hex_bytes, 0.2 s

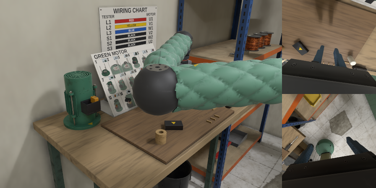R 900 163 1300, 0 100 0, 96 0 29, 110. L 172 369 973, -1 100 0, 68 1 73, 33. Base. Camera 1296, 0 38 93, 100 0 0

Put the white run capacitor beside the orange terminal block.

8008008008008008000006E7A0C8567F87F77F8A63800800800
